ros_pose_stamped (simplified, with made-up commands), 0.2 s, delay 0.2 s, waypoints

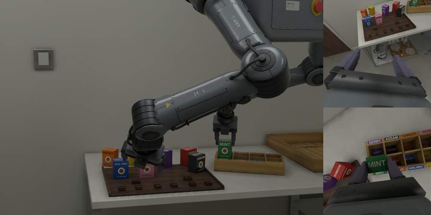R 464 -215 122, 38 -35 -86, -68 -73 0, 55. L 146 357 199, 74 -37 -56, -59 -75 -30, 94. Base. Camera -947 981 568, 84 -52 -17, -53 -85 1
right_pose: {position: {x: 0.4636, y: -0.2147, z: 0.1220}, orientation: {x: 0.897, y: -0.351, z: 0.250, w: 0.098}}
right_gripper: {position: 0.0550}
left_pose: {position: {x: 0.1461, y: 0.3572, z: 0.1991}, orientation: {x: 0.808, y: -0.354, z: 0.470, w: 0.023}}
left_gripper: {position: 0.0940}
base: {forward: 0.0000, left: 0.0000, turn_left: 0.000}

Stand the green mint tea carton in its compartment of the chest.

right_pose: {position: {x: 0.4637, y: -0.2133, z: 0.0868}, orientation: {x: 0.897, y: -0.351, z: 0.250, w: 0.097}}
right_gripper: {position: 0.0529}
left_pose: {position: {x: 0.1461, y: 0.3574, z: 0.1999}, orientation: {x: 0.808, y: -0.354, z: 0.470, w: 0.023}}
base: {forward: 0.0000, left: 0.0001, turn_left: 0.000}
